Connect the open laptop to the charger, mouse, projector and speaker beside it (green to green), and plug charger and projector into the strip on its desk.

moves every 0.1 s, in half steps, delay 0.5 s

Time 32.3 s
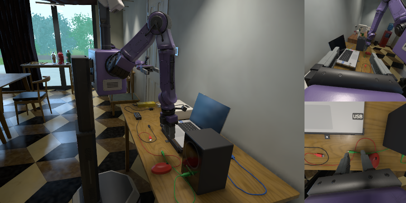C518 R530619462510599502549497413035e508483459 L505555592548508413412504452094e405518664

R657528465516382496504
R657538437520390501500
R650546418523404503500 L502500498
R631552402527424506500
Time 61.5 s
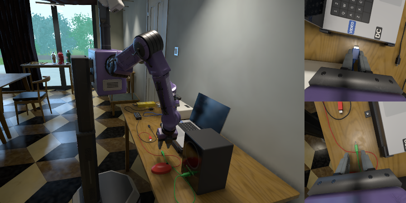C518 R521634458491592537597500523036e497505425 L550636558511592463405499470020e482533596

L500500498
hold
hold
L500500498
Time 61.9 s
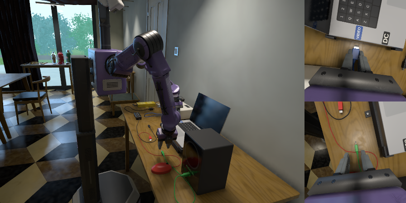C518 R521634458491592537597500523036e498505425 L553638557511592463405500470020e482537596

L503500495e498508502
L505500491e499514504
L505500489
L504500487
L504500487
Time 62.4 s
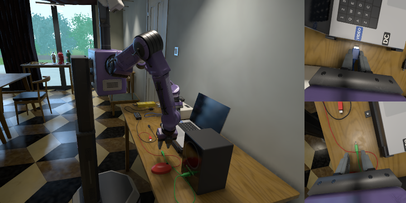C518 R521634458491592537597500523036e497505425 L553638556512592463405500470020e482537596

L504500485
L504498485e500516498
L504500485498500500500e500518498
L504500485
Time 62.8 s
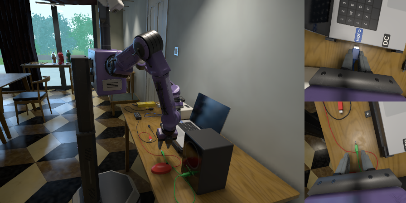C518 R521634458491592537597500523036e497505425 L554638555512592463405500470020e481539596

L506500483
L507500479
L507500477
L508500473
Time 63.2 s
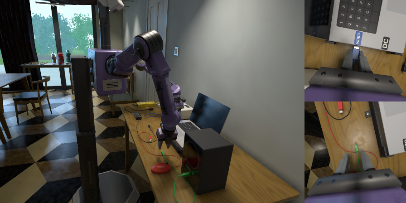C518 R520634458491592537597500523036e498505425 L554638553511592463405500470020e481541596

L508500471
R501502496 L509500466e497520490
L509500464
L510502460496500499500
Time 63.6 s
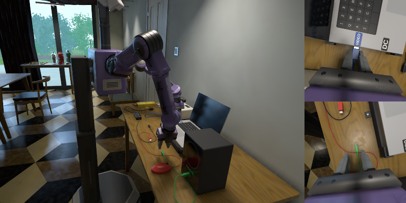C518 R520634458491592537597500523036e498505425 L554638553511592463404500470020e481542595

L501500496500500500500 B500500500
L501500494498500498500
hold
hold
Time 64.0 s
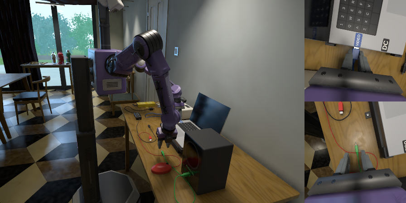C518 R520634458491593537597500523036e498505425 L555638551511593464404500470020e481544593

hold
hold
L498500498496500499500
R502502500 L496500503
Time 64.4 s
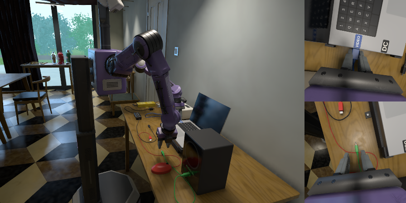C518 R520634458491592537597500523036e497505425 L555638551511593464404500470020e481543594

L497500505
hold
L497500505
R498498500
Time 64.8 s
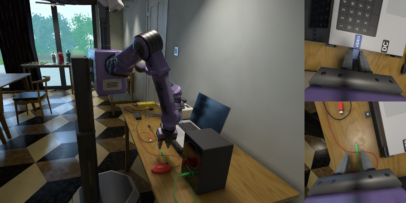C518 R520634458491592537597500523036e497505425 L555638551511593464404500470020e481543594

hold
hold
R497512508
R498526516500502500500 L497500505
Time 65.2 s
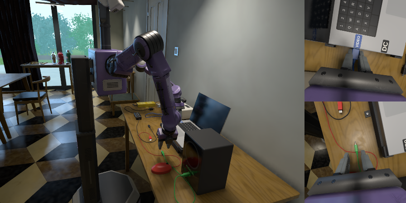C518 R521634458491592537597500523036e498505425 L555638551512592462405500470020e481543596

R497548525
R498562529502504500500
R497560523 L497500505
R498546514502502500490
R499528506
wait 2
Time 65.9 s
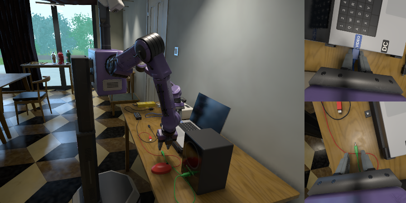C518 R521638460491592537597500522036e500510425 L555638551512592462405500470020e481543596

R498502502498502500494 L497500505500500502513
hold
hold
hold
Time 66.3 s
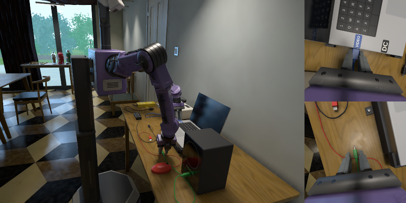C518 R521645462491592538598500522026e501516423 L555638551512592462405500470020e481543596

R500500500500500500480
hold
hold
hold
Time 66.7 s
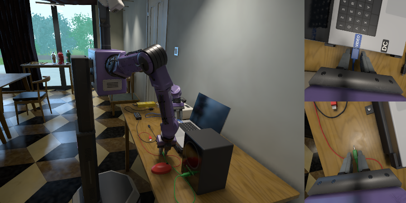C518 R520646462491592538598500521020e502517423 L555638552511592462405500470033e481543596

R500498500 L500498500
R502488498 L498490502
R505470495 L497478507
R520442497500498500500 L495454519
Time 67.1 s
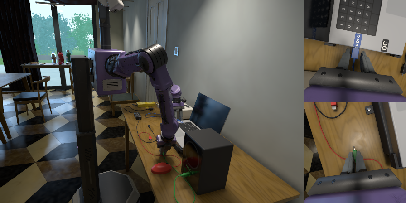C518 R520646463492592538598500521011e502517423 L555638552511592462405499470033e481543596

R542418500e493432521 L490432532500500498504
R578404507500496500500e500432530 L482416557498498498500
R611404514500496500500e511448533 L471408583493496497500
R642418520502494500500e525476531 L462416613492494497500
R663436521500494500500e540508529 L454430634490492497506
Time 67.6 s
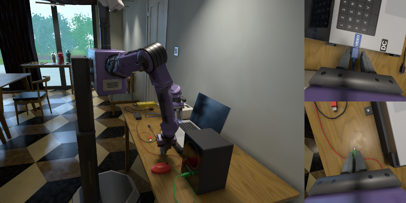C518 R521643462492592538598500521011e501514424 L554635552511592463405499470033e481540597

R675456523502494500500 L449452651490492497500
R683470520500494498500 L444470660488492498500
R686484512 L443484666488492498500
R684498500500496498500 L441492670488492498506
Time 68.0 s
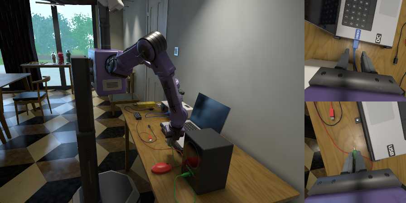C518 R535629463491592538597500523011e502505429 L551623563514591461405501468037e479525609

R669522484500496498500 L440498672490492497500
R645546469 L440502672490492497500
R606566467502496498500e559628572 L439504670489492495500e407526598
R569574472e536624553 L441508670489492495505e407536588
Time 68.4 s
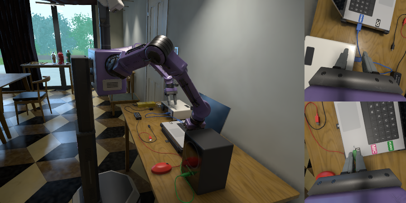C518 R559623466489592537596501526011e508509432 L544616583517589457406501465043e473518624

R534564485e514594530 L441516668489492495500
R512548496 L441528666490492497500
R500528502 L444542660490492497500
R499514506 L447556651490492497500
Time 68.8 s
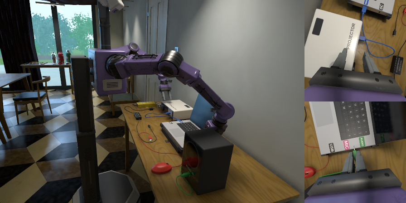C518 R586627463487592537596502529011e524528445 L535616611521585452408500460049e457518645

L456566628492494497500
L465568598493494497500
L479558562
R500500500 L488544532
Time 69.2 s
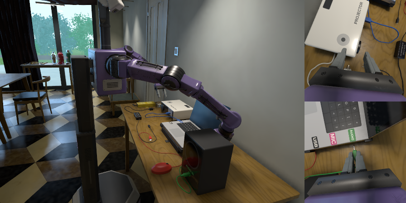C518 R590635462488592537596501529011e526539449 L527618634525582449410500457054e446523654

L496526513
L499514504
hold
hold
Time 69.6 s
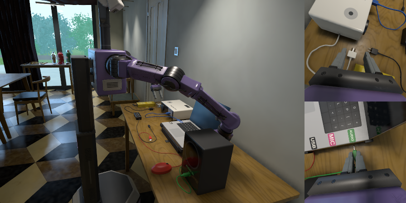C518 R590636463488592537596500529011e526540449 L520627653528579446411499454054e442533658

hold
hold
R498500502
R497500507
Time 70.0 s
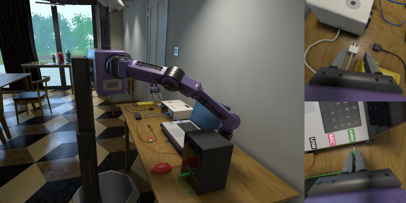C518 R590636462488592537596500529011e526540449 L519632655528579446412500453054e442539657

R497500510
R496500513500500498500
R496500515
R494500515
R496500515
R494500515
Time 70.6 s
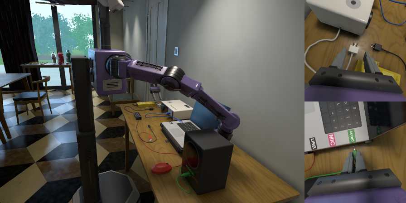C518 R590636463488592537596500529011e526540449 L519632655528579446412500453054e442539657

R495500519
R495502519
R495502519
R493502519
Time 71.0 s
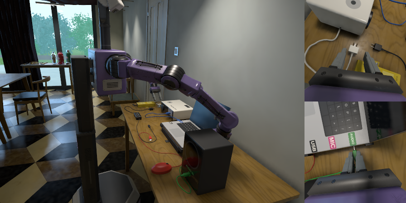C518 R589636465489592537596499529011e526538448 L519632655528579446412500453054e442539657

R493502523
R492502525
R490502530
R490502530
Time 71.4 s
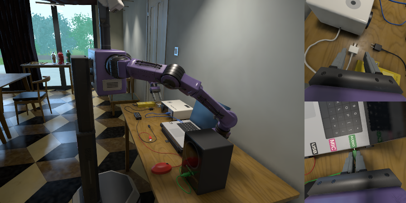C518 R589636466489592537596499529011e526537448 L519632655528579446412500453054e442539657

R490502530 L499502504
R489502534505498503500
R487500538
R499498504500500500500 B500500500
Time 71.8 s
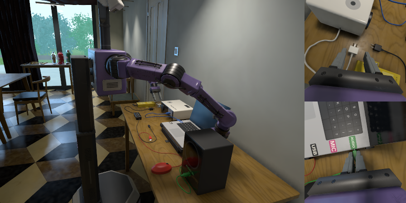C518 R588636468490593536596499529011e525536447 L519632655528579446412500453054e442539657

R500496502
L499502504
hold
hold
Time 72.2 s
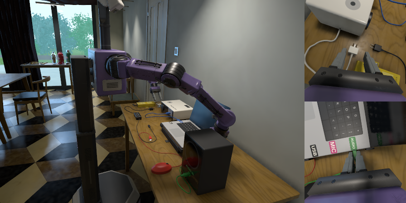C518 R588636468490593535596499529011e525535447 L519632655528579446412500453054e442539657

R500496502 L502500498
hold
R502496498
R503496493
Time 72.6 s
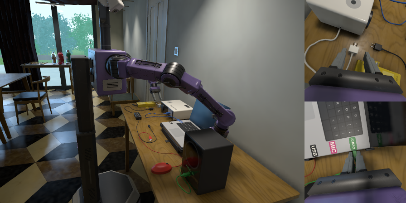C518 R588636468490593534596499529011e525536447 L519632656528579446412500453054e442539657

R503496492
hold
hold
hold
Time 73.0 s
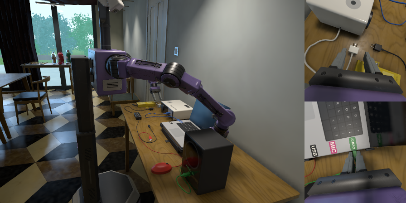C518 R588636468490593535596499529011e525536447 L519632655528579446412500453054e442539657

R500500498500500500500
hold
hold
hold
R500500500
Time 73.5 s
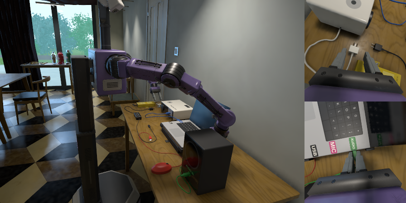C518 R588636468490593536596499529011e525536447 L520632655528579446412500453054e442539657

hold
hold
hold
R500500498500500500513
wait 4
R501490496
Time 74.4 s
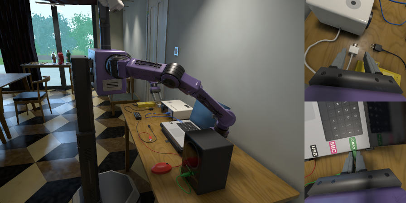C518 R588636468490593536596499529023e525536447 L520632655528579446412500453054e443539657

R503480490498500498500
R499462490
R489448495498500498503
R466444517500500500500
R438448545
R406460574
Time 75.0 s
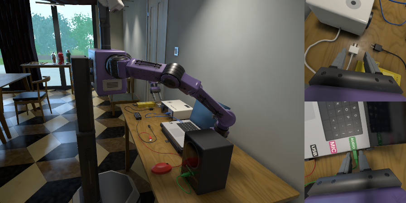C518 R588636468490593536596499529024e525536447 L520632655528579446412500453054e443539657

R383470598500500502503e450446445
R369480612e453452454
R364486619502498502500e463458469
R360490619e475462483
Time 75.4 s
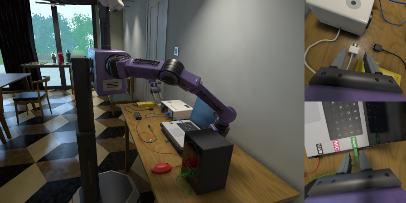C518 R587630467491593535596499529027e523531443 L520632655528579446412500453054e442539657

R360494619502498502504e490462501
R360496619e505458520
R360500619502500502500e520456542
R360502619e533450564
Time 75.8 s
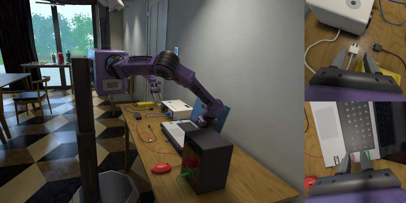C518 R569624482491593535596499529030e514521433 L520632655528579446412500453054e443539657

R362504619502500502503e546444594
R370506610e552440624
R381510600
R392512590
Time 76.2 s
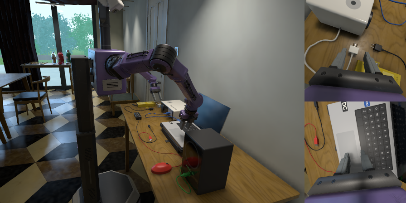C518 R549624500490593535596499529034e514515435 L520632655528579446412500453054e443539657

R404514578503500504500e517424746
R417516567e492438752
R426518559e474464724
R435520552e466488683
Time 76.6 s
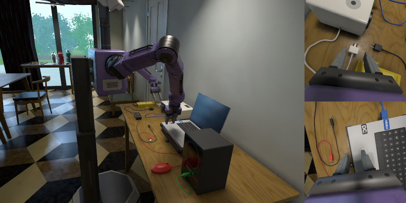C518 R529624517491593535596499529037e521505451 L520632655528579446412500453054e443539657

R439528551e465510653
R442538549e469528634 L500498498
R453542541
R468538527
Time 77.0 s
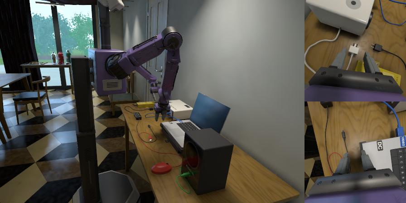C518 R515626529489593536596500529037e522495487 L520632655528579446412500453054e443539657

R484528514
R493518505
hold
hold
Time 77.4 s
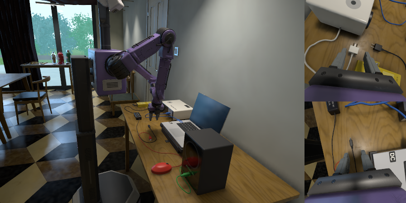C518 R506629536489593536596500529037e518496505 L520632655528579446412500453054e442539657

hold
hold
R499508504
R497518510502498500500
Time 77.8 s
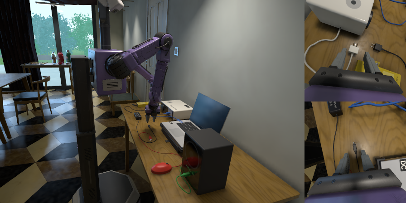C518 R502635539489593536596500529037e516500514 L519632655528579446412500453054e442539657

R493536519
R492548527
R492554527
R493552523502498502500
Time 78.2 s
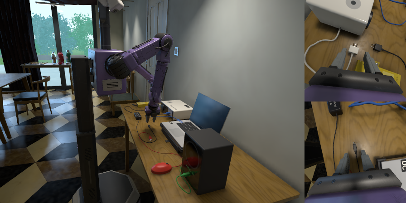C518 R502635539489592536596500529037e516501515 L519632655528579446412500453054e442539657

R496542513
R499532504500500500490
R500520500500500500500
hold
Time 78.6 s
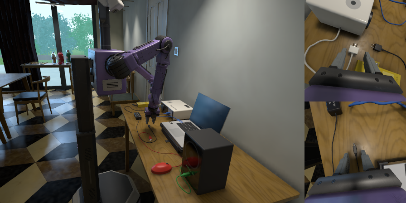C518 R501639541489592537595500530037e517505518 L519632655528579446412500453054e442539657

hold
R500500500500500500494
R500500500
R500500500500500500479
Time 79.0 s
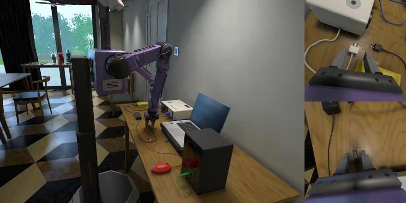C518 R501647544488592537595500531027e518513522 L520632655528579446412500453054e442539657

hold
hold
hold
R500498500
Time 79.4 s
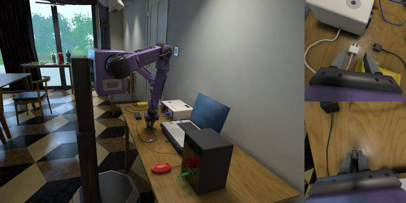C518 R501648544488592537595500531021e518514522 L519632655528579446412500453054e442539657

R500486498
R501468494498500498500
R506434483490502497500
R512400468479504493500
R519366449462506489500
R525342434445510486500
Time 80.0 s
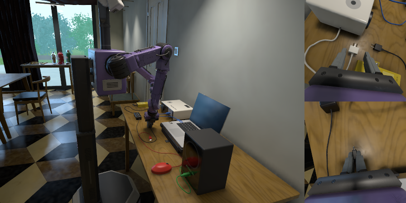C518 R501647544488592537595500531012e518513522 L519632655528579446412500453054e442539657

R528328429435518485500e403334401
R532324439435530487500
R528334472449552493500e433398384
R526356514469574498500e463438396
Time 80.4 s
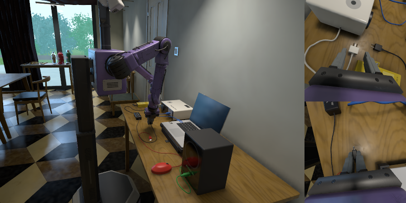C518 R502638542490594532596500530012e515505520 L520632655528579446412500453054e442539657

R523390561494594499500e491472424
R524424596516606496500e506492457
R527456615527614490500e498500500
R528478621532616485500e485502538
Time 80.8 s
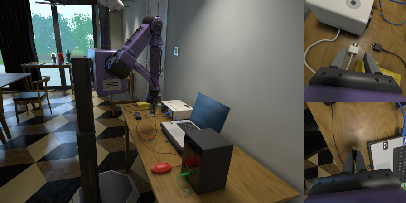C518 R507609532500600500599500516012e498476504 L519632655528579446412500453054e442539657

R530500611530618482500e470506575
R534518598523620480500e465514594
R537542577516622484500e479530604
R541560559510622488500e500550601
